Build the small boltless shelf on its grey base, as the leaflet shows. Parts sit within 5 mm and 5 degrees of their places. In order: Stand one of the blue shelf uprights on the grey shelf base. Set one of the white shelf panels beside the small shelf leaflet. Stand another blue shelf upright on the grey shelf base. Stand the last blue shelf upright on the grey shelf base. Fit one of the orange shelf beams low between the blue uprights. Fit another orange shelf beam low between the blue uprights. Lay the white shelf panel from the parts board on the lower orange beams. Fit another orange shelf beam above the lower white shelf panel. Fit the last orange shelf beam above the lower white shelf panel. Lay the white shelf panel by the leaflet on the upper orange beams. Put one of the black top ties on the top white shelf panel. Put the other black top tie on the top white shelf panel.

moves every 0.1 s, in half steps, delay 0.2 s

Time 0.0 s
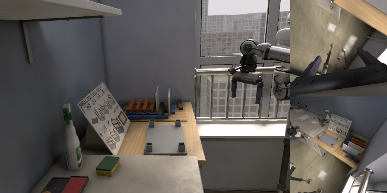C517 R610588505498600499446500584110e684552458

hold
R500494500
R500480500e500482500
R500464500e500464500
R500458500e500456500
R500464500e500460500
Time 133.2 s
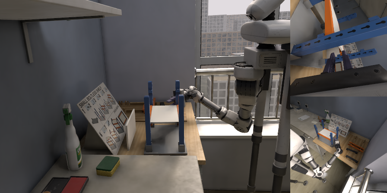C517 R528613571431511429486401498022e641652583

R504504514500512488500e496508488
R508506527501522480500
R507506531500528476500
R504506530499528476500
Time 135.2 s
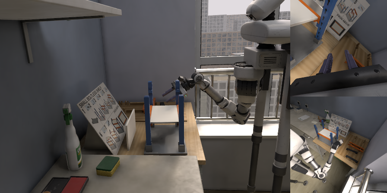C517 R523611598415552497460439569038e640642597

R490492528485534492500
R488492530485534494500
R488492530487534494500
R488492530487536494500
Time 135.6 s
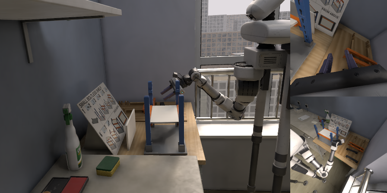C517 R521609604419558512477451584038e635637602

R488492530487536494500
R488492530487536496500
R488494530488536498500
R486494530488536498500
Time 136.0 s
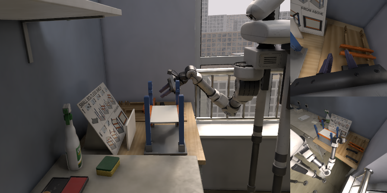C517 R519607610426563525496459591038e627631608

R486496530488536498500
R484496527488536500500e466472517
R484496527486536502500e479456525
R484498527486536502500e488440532
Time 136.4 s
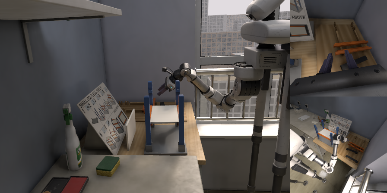C517 R516606617436567538521468592038e619626611

R482498527488536504500e488436532
R481498525488536504500e486436528
R481500523486534504500e483436525
R481502523487534506500e483436521
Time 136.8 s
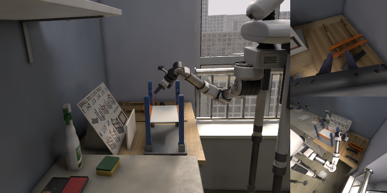C517 R511606623448570549550478584038e616613618

R479502523489536506500e476436518
R479502523489536506500e474436514
R479504523489536506500e477440511
R479506523489536506500e473436508
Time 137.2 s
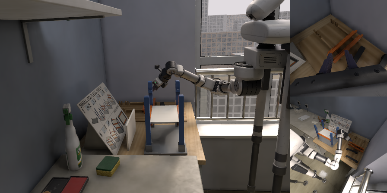C517 R507606629459572555571487569038e611599622

R479508523489536506500e470438504
R479510525491536505500e467458499
R479512525491536505500e461474494
R479514525490536503500e458470492
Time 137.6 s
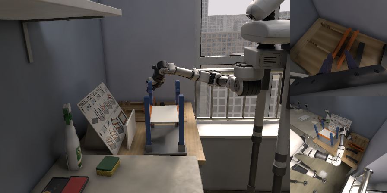C517 R503608634470575559586495551038e604587623

R482514527492536501500e454478489
R482516529492538501500e451490485
R482522527492538501500e449482483
R482524527494538501500e449482481
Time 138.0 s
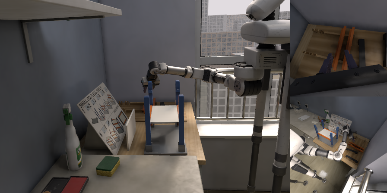C517 R498611640487579560598500521038e594582620

R482528529496536501500e450492479
R484536527496532499500e452508477
R490546516498522498500
R497554507
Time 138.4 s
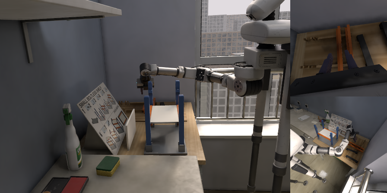C517 R495616646502581559600500497038e583581616

R500550502
R500540500
R500522500
hold
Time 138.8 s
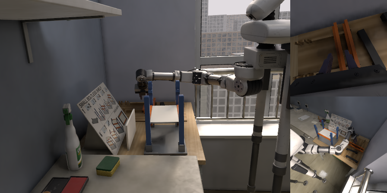C517 R494628647506581558600500490038e581586615

hold
hold
R500518512
R501538524498500500500
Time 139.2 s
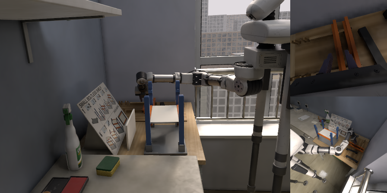C517 R494629647506581558600500490038e582586615

R502546530
R502542530
R503534524
R502522516
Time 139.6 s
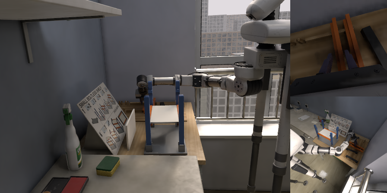C517 R494637653506582558600500490038e582590614

R501510508
hold
hold
R500500500500500502476
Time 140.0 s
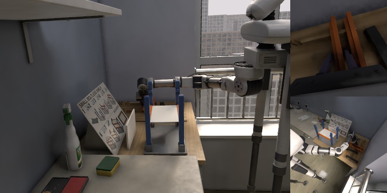C517 R495640655506581558600500490038e582591614

hold
hold
hold
hold
hold
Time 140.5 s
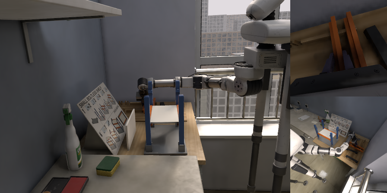C517 R495640655505581558600501490024e583591614

R500496500
R500490500
R500476500
R500462500
R500454500
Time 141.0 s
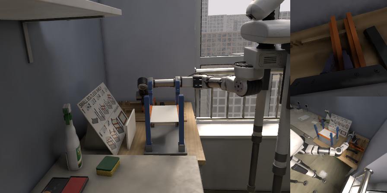C517 R495638655505582558600500490024e583590615

R500456500
R500468500
R500484500
hold
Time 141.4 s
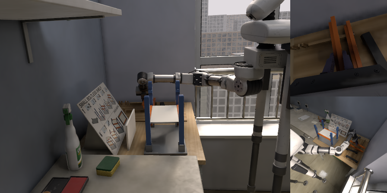C517 R495629655505581558600501490024e582586615

hold
R500478500
R500456500500498500500
R501446494500488502500
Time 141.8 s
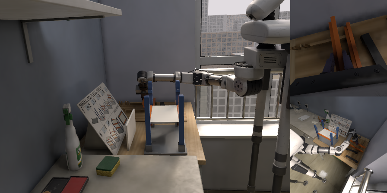C517 R494626655505581558600501491024e582585615

R500448486501478504500
R497448482501470506500
R495446480503466508500
R497446478503464510500
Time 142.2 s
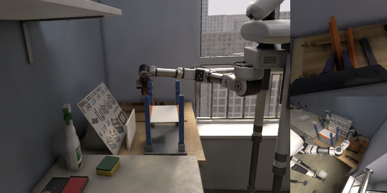C517 R494616653495581558600503505024e588580618

R499448476505462507500
R498448474505462505500
R497448468503464506500
R499448464503464506500
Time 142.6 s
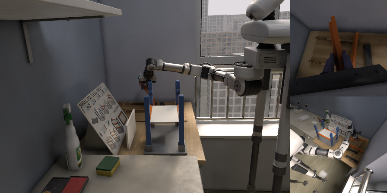C517 R494605648474579556594508533024e598577622

R500450462503462504500
R502450459504462501500
R502450457504462501500
R501450453503462504500
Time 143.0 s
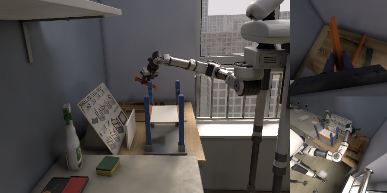C517 R494594639457577548581509558024e606574623

R503452451503464504500
R502452447502462502500
R502454445502462502500
R504456441502462502500
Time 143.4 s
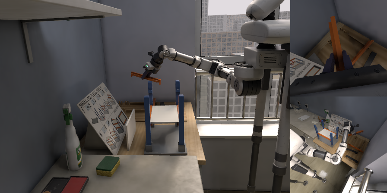C517 R494583628444575535561508579024e611573624

R503458439502462502500
R505460437504464499500
R505462435504464499500
R504464431502462502500
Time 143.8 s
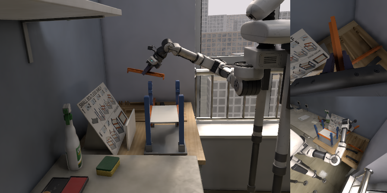C517 R495573613435574518533506594024e612571624

R506466430500462502500
R508466428500462502500
R507468426502462502500
R507472424502462502500
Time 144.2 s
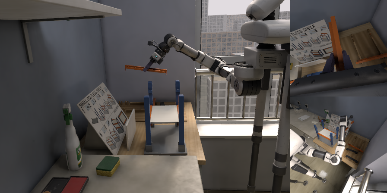C517 R496567600432574501508506599024e610570624

R507474424502462502500
R507474424502462502500
R509476422502462502500
R509478420502462502500e465508493
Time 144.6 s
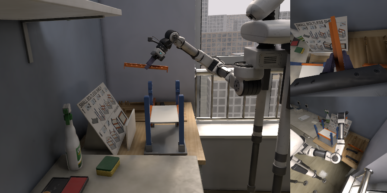C517 R498560581434573481476503597024e606570623

R511482422502462502500
R511484422500462502500
R511486420500462500500
R511488422502464500500
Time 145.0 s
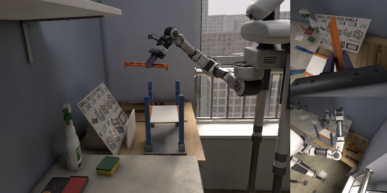C517 R500557566441573466452502588024e598570621

R509492424502464500500
R510496430502462502500
R509498436504462501500
R506502445506462499500
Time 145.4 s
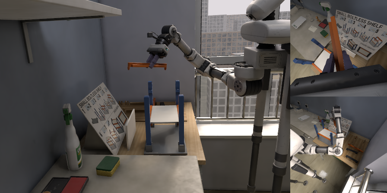C517 R502555549452574452429501571024e588570618

R503506453506462497500
R500510462508464497500
R499514468508464497500
R499520476510464497500
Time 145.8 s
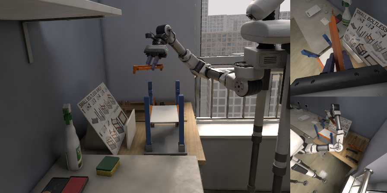C517 R503556538469577444412499548024e578570613

R497524482509464495500
R498524486509466495500
R498526486507466495500
R499534490505472495500
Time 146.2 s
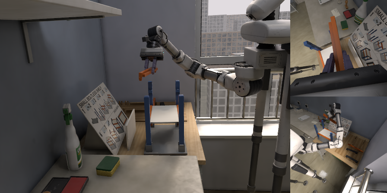C517 R503561534487581443402500522024e570570607

R499542494504482497500
R500542498502492498500
R500536498
R500520500
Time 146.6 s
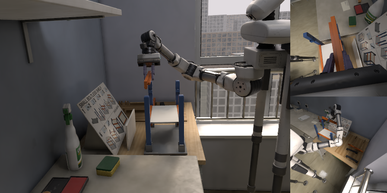C517 R503569532498583444400503507024e566574605

hold
hold
hold
R498504502
R498508502500498502500
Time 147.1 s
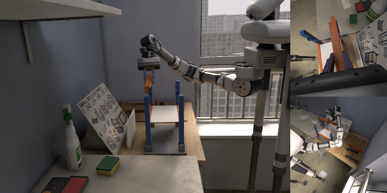C517 R503572532498583444400503507024e567575605

R500514502
R502520500
R500530500
R500536500
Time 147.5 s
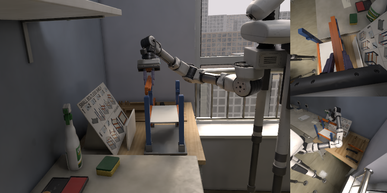C517 R503575533498583444400502506024e567578606

R500534500
R500530500
R500524500
R500516500
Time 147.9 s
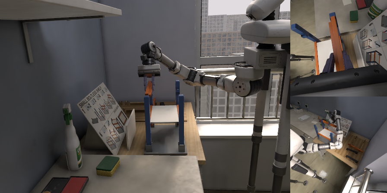C517 R503583533498583444400502506024e569583607

R500512500
R500514500
R500516500
R502516500
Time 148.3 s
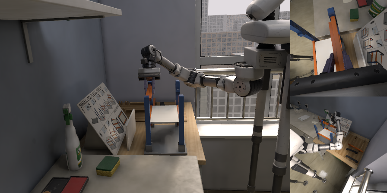C517 R503586532498583444400502506024e569585607

R502514500
R500510502
hold
hold
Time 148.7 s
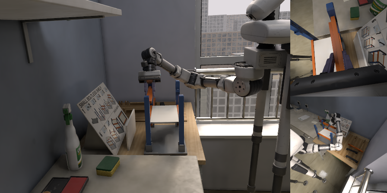C517 R503589533498583444400502506024e570587608

hold
R500504500500500500515
hold
hold
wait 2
